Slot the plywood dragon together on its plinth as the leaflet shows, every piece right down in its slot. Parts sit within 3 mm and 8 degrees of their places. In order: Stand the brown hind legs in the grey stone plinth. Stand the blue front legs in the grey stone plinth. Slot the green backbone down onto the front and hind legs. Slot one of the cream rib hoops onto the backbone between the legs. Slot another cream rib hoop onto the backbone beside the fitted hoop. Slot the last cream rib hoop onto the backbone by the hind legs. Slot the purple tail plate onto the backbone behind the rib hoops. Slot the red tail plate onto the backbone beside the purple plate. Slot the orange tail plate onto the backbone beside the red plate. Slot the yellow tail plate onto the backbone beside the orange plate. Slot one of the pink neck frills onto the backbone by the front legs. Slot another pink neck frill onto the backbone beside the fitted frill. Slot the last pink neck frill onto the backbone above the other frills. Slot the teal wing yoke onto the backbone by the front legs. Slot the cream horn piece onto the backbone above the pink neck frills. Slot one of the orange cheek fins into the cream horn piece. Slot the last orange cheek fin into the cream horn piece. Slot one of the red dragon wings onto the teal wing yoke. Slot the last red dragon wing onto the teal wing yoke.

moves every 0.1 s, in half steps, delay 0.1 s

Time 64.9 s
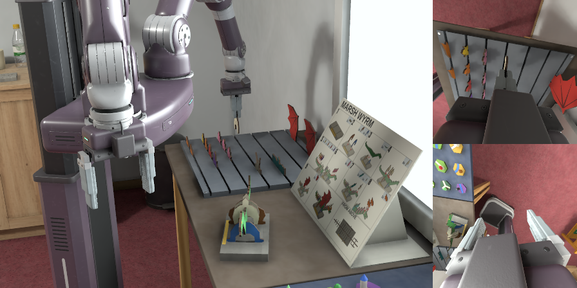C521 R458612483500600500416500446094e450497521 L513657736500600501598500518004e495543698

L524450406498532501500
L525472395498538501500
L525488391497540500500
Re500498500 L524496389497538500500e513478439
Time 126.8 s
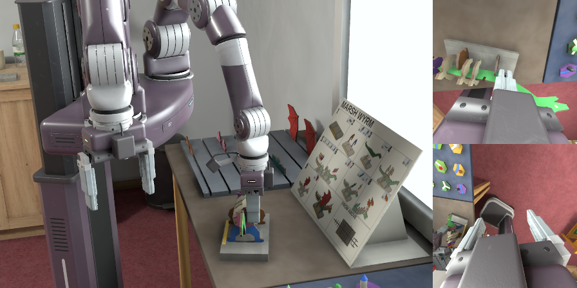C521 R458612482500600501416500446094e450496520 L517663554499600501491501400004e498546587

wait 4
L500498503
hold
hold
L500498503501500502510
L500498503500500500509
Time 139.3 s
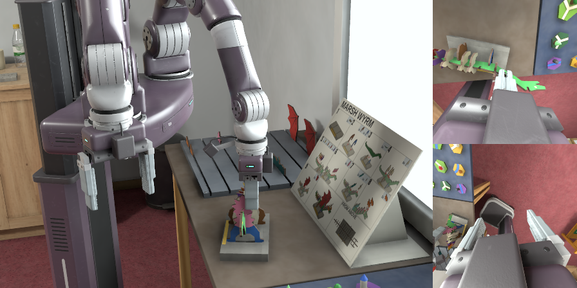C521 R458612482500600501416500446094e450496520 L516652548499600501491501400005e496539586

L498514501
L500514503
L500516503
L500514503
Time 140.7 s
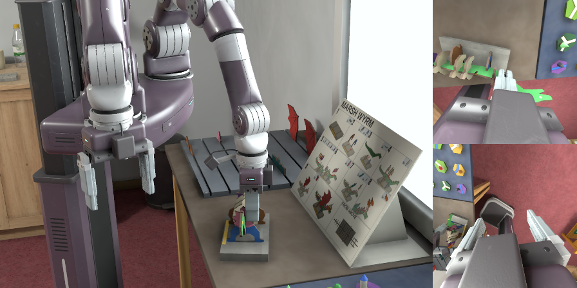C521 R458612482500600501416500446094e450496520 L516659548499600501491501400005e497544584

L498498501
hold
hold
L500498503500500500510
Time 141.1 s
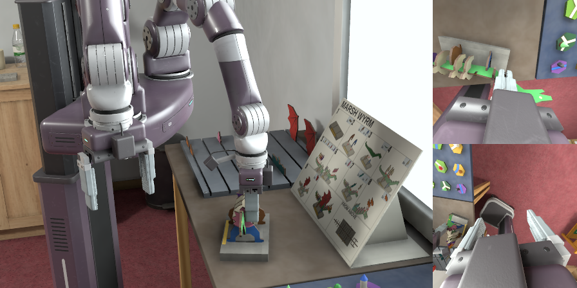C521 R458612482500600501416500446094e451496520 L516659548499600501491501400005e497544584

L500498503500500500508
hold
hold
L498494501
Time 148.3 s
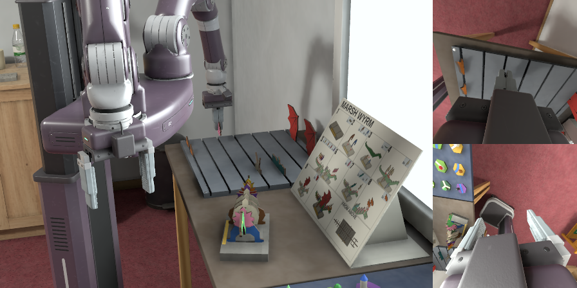C521 R458612483500600500416500446094e450496520 L497668739500600501598500520005e487553706

L511398470497508500500
L518404453498512501500
L526416434498518501500
L532440418498522501500
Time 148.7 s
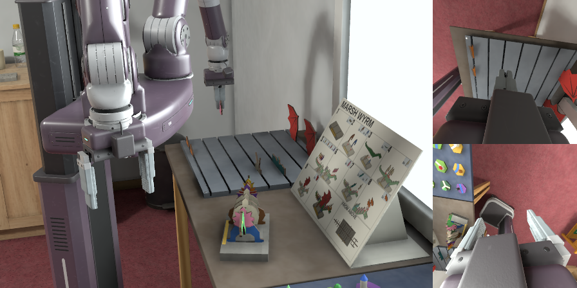C521 R458612483500600500416500446094e450496520 L500648732500600501599500513005e487534697

L537464404497526500500
L537484397497528500500
Re500498500 L537496394499530498500e520480439
L537500391499530498500
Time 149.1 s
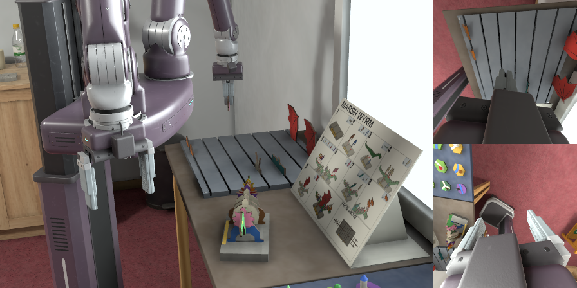C521 R458612483500600500416500446094e450496520 L507641712500600501600500494005e490523684

L536498393497530500500
L533500392497530500500
L532500391497530500500
L531500389497530500500
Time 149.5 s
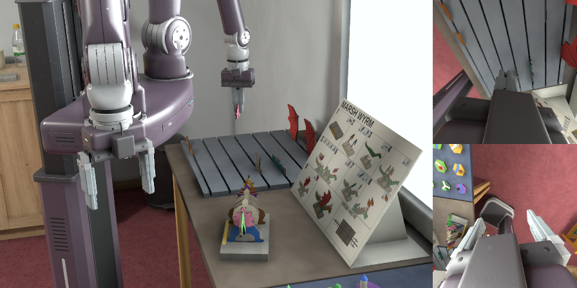C521 R458612482500600500416500446094e451496520 L515641690500600501596500473005e495520672

L529500390497530500500
L524500389497530500500
L522500388497530500500
L520500387497530500500
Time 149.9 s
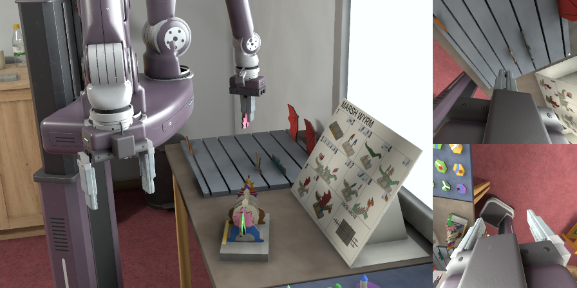C521 R458612482500600500416500446094e451496520 L520641667500600501588501452005e500518659

L518500388497530500500
L514500386497532500500
L511500386497530500500
L507500387496530501500
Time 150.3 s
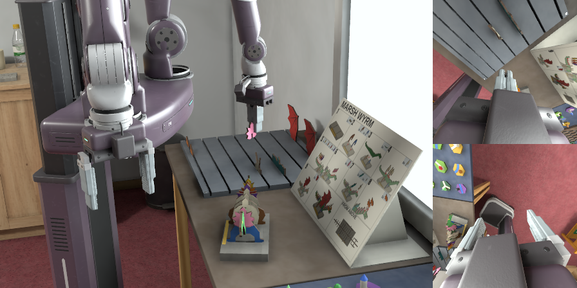C521 R458612482500600500416500446094e451496520 L524641644500600502575501434005e503517644

L504500386496530501500
L501500386496530501500
L500500387497530500500
L495500387497530500500
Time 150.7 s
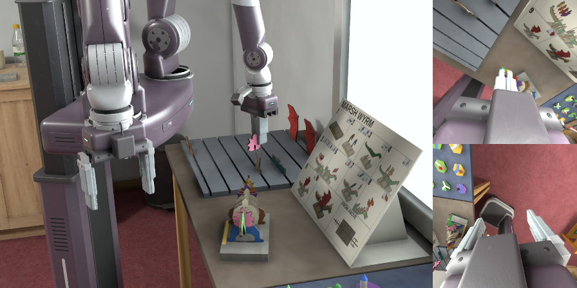C521 R458612482500600500416500446094e451496520 L525641621500600501559501420005e503518630

L492498387496530501500
L491500388497530502500
L488500388498530501500
L485500387498530501500
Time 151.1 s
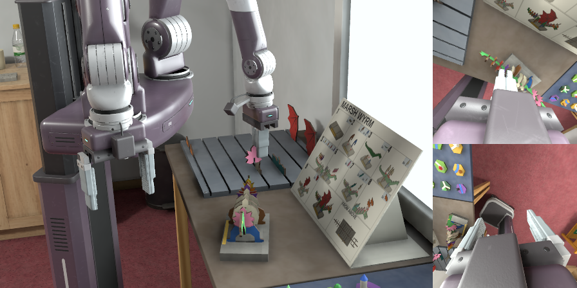C521 R458612482500600500416500446094e451496520 L524641597500600501541501409005e502520616

L484498388497530502500
L482498390497530502500
L479500389497530500500
L480500391497530500500
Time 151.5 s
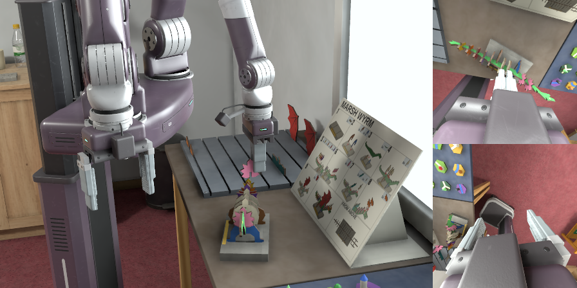C521 R458612482500600500416500446094e451496520 L521641574500600501520501402005e499523603

L479500392498530501500
L479504396498528501500
L480508404497526500500
L484514427497520500500
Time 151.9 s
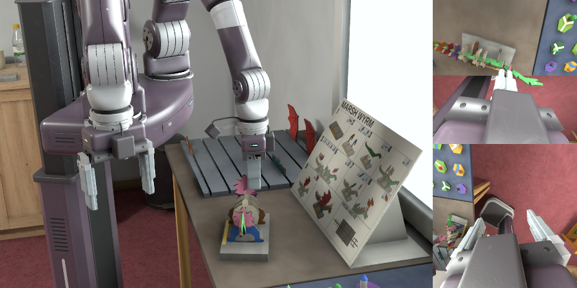C521 R458612482500600500416500446094e451496520 L517642551500600501499501400005e496529591

L489518451498514501500
L494512475
hold
hold
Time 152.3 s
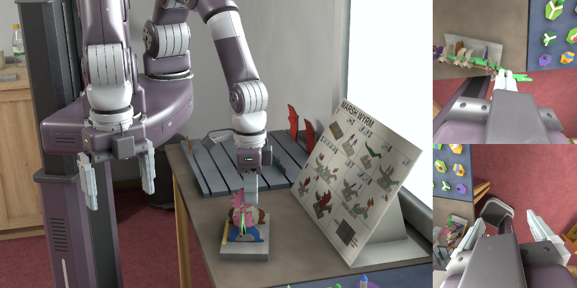C521 R458612482500600501416500446094e450496520 L515645542500600501491501400005e495536584

hold
L500506503499500498500
L500512503500500497500
L500514503
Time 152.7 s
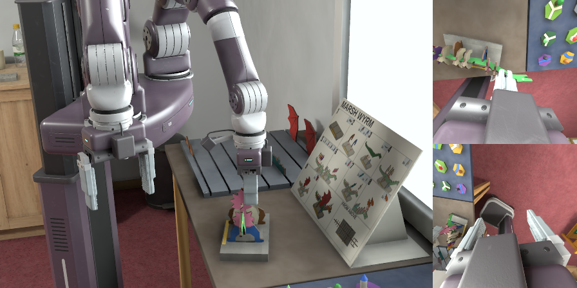C521 R458612482500600501416500446094e451496520 L515646542500600500491500400005e495536584

L500514503
L500514503
L500514503
L500516503
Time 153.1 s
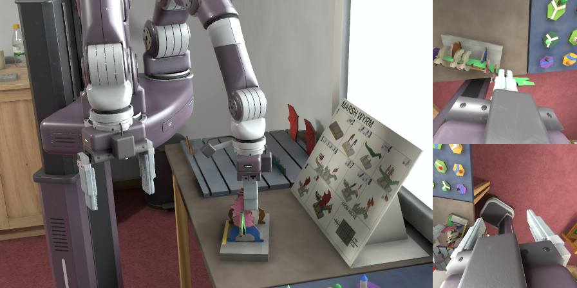C521 R458612482500600501416500446094e450496520 L515649542501600501491501400005e495538583

L500514503
L498514501
L500512503
L500510503
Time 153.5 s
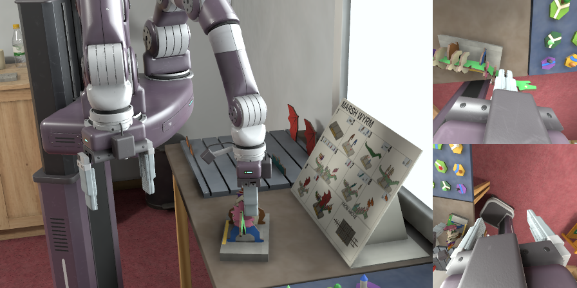C521 R458612482500600501416500446094e451496520 L515652542501600501491501400005e495541582

L500506503
hold
hold
hold
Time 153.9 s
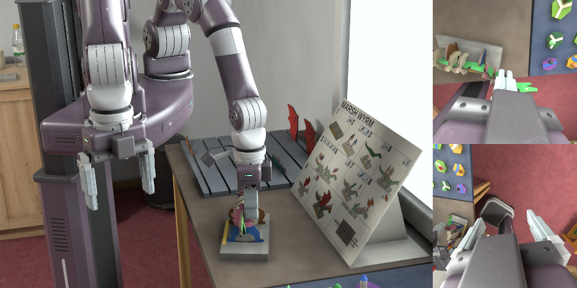C521 R458612482500600501416500446094e451496520 L515654543501600501491501400005e496542582

hold
hold
hold
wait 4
L500500503500500500510
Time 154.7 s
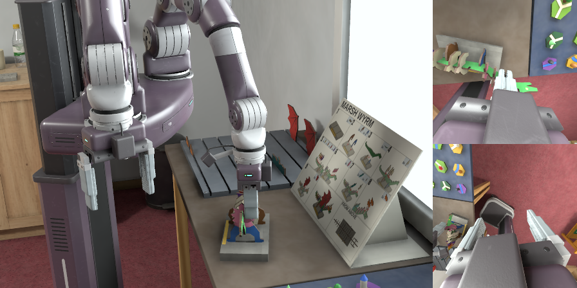C521 R458612482500600501416500446094e451496520 L515654543501600501491501400005e496542582

L500500503500500500508
hold
hold
L498484501
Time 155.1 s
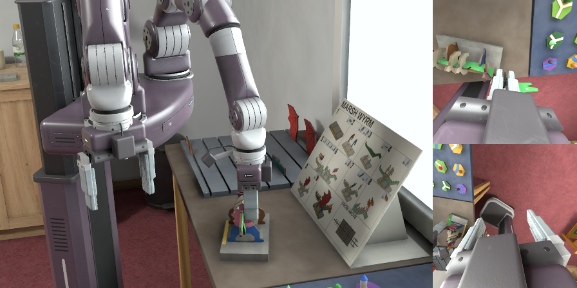C521 R458612482500600501416500446094e451496520 L515654543501600501491501400013e496542582

L498458501
L498438504500498500500
L499432506
L502442523500492500500
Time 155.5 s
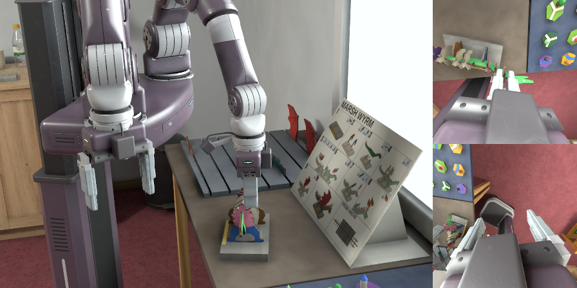C521 R458612482500600501416500446094e451496520 L515645543501600500492501400013e495536584

L510458552500480500500
L516474577500468503500
L520486589500464503500
L519494595501462502500
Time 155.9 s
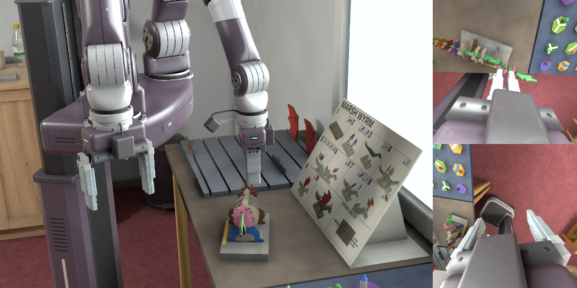C521 R458612482500600501416500446094e451496520 L518637554500600500508500400013e495527592

L519498598500460500500
L520500596500460500513
L521500598503460500500
L521500598503460500500
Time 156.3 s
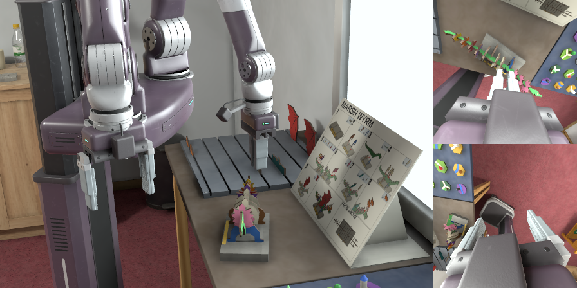C521 R458612482500600501416500446094e451496520 L522636574500600499536499407025e497521603

L520500599502460499500
L521500598502460499500
L521500598502460499500
L521500598502460499500
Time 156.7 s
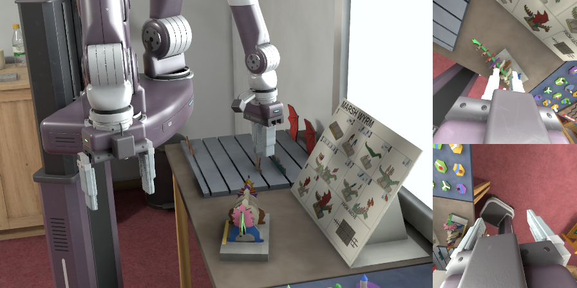C521 R458612482500600501416500446094e450496520 L526636594500600499561500421026e500518613

L521500598502462499500
L520500599501460502500
L521500598503460500500
L520500596503462500500
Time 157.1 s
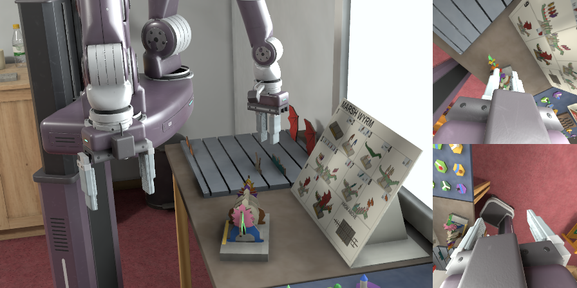C521 R458612482500600501416500446094e450496520 L531636614499600499581500442026e503516625

L521500598502460499500
L521500601502460499500
L520500599502460499500
L521500598503460500500
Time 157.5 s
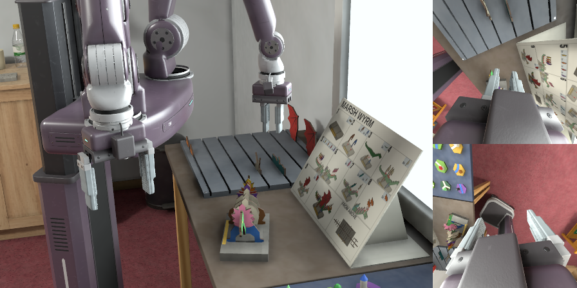C521 R458612482500600501416500446094e450496520 L535636634500600499594500467026e506515636

L523500600503460500500
L521508601503460500500
L521518598502460499500
L520540592502464499500
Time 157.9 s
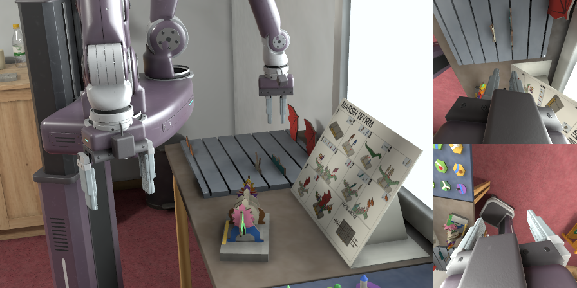C521 R458612482500600501416500446094e450496520 L539637654500600499600500496026e509517648

L517566582503468500500
L512588565503474500500
L510600545503482498500
L506596525503490498500
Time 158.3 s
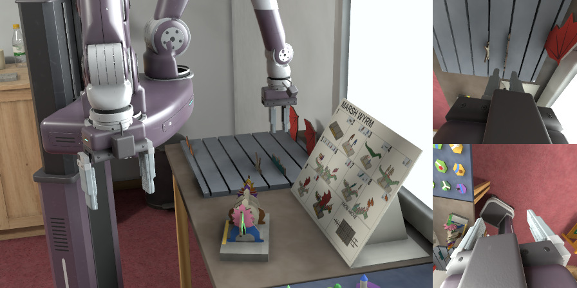C521 R458612482500600501416500446094e450496520 L543652669499600499599501517026e517528659

L502582513
L501556504502498499500
L498526501
L498506501
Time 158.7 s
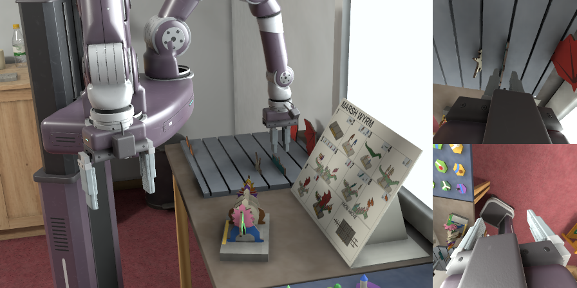C521 R458612482500600501416500446094e450496520 L543667672499600500598501521026e523543664

hold
hold
L496510501
L493520500
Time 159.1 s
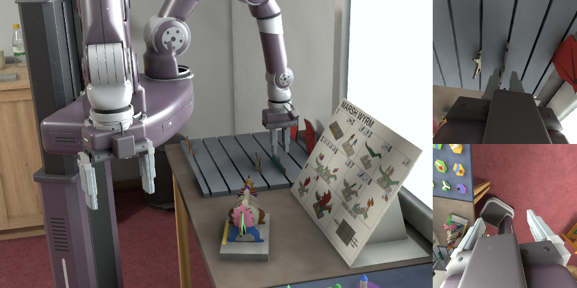C521 R458612482500600501416500446094e450496520 L543668672500600500598500521026e524543664

L494526499
L497526500
L498522501
L498516501
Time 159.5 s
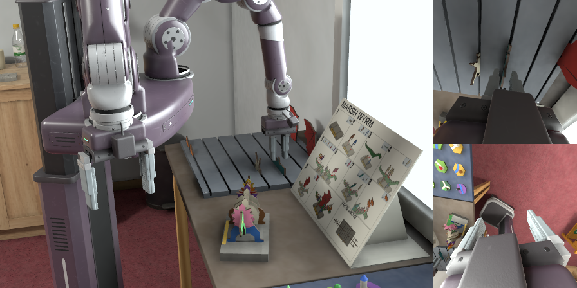C521 R458612482500600501416500446094e450496520 L542673672500600500598500521026e525548665

L500510500
L500504500
hold
L498500501500500500474
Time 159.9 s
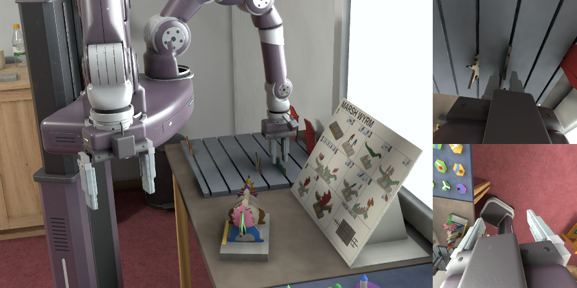C521 R458612482500600501416500446094e450496520 L542675672500600500598500521026e526550665

hold
hold
hold
L500496500
L499478498
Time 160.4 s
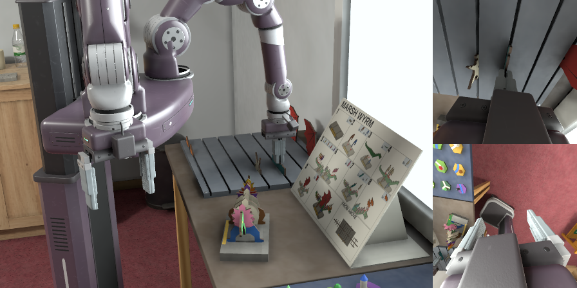C521 R458612482500600501416500446094e450496520 L542675672500600500598500521004e526551665

L499456498
L498432497500502500500e473442487
L495414489500506500500
L491406474498514501500
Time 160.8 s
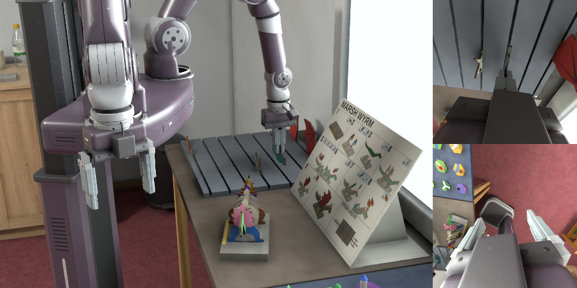C521 R458612482500600500416500446094e451496520 L542665671500600500598500520004e523543664

L488406459500520503500
L482422444500528503500
L478442432498534501500
L478464425498538501500
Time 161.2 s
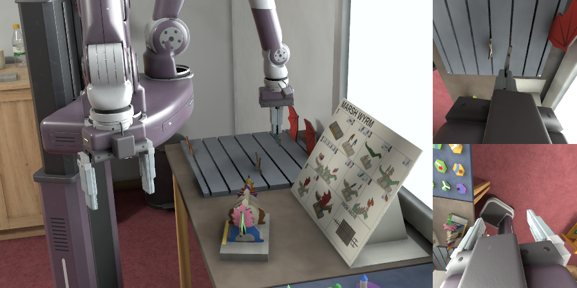C521 R458612482500600500416500446094e451496520 L539647662500600501600500503004e515526656

L478482425498538501500
L478494425498538501500
L477498423498540501500
L477500423497540500500
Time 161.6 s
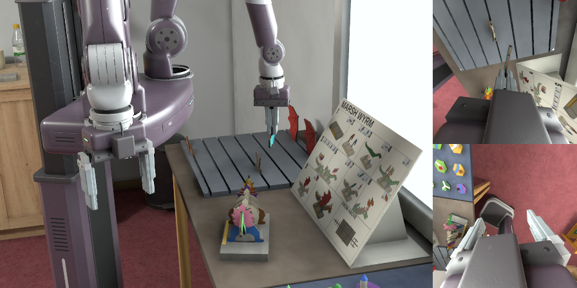C521 R458612482500600500416500446094e451496520 L535643646500600501597500476004e511521645

L478500425497538500500
L478500425498538501500
L477500423498538501500
L477500423498538501500
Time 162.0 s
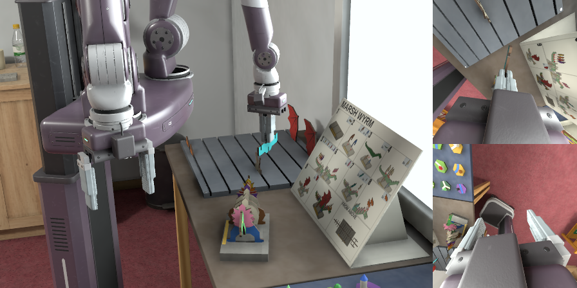C521 R458612482500600500416500446094e451496520 L531643630500600501586500450004e509520635

L477500423497540500500
L477500423497540500500
L478500425498538501500
L478500425498538501500
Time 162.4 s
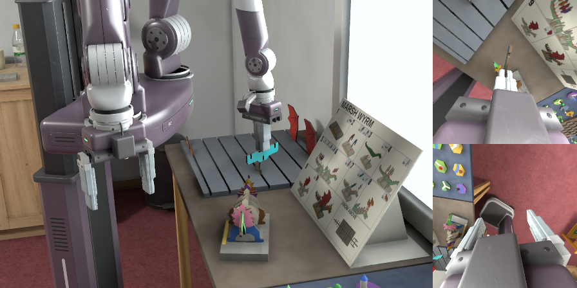C521 R458612482500600500416500446094e451496520 L526643614501600501569500428004e506520625

L478500425498538501500
L477500423498540501500
L477500423498540501500
L476500426498538501500
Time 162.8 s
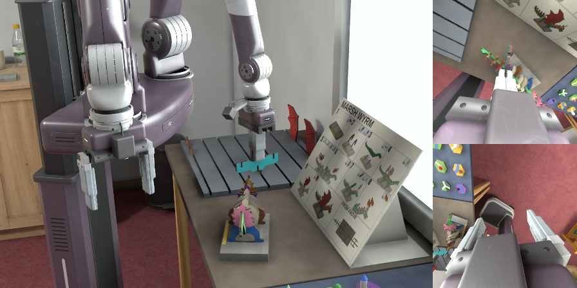C521 R458612482500600500416500446094e451496520 L522643598500600501546501411004e502521615

L478498425498538501500
L476500426498538501500
L476502426498538501500
L478504425497540500500
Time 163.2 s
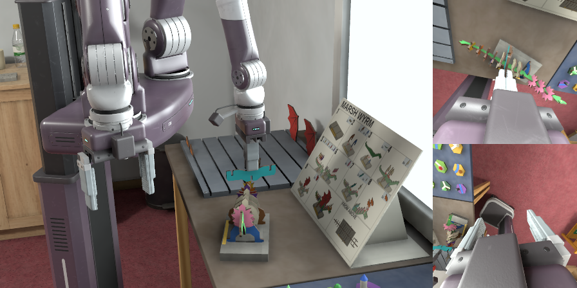C521 R458612482500600501416500446094e451496520 L517643583500600501520501402004e499522605

L477506428498538501500
L480512435498532501500
L485520452498526501500
L492530471
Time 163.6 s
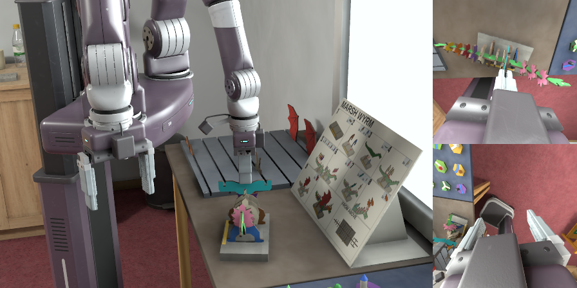C521 R458612482500600501416500446094e451496520 L513646568500600501495501400004e495526597

L496536491500506500500
L498526501
hold
hold
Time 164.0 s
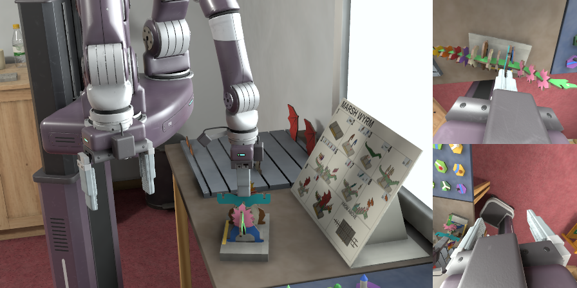C521 R458612482500600501416500446094e451496520 L512652566500600501491501400004e496531592

hold
L501504502
L503508500
L503512500
L501512502
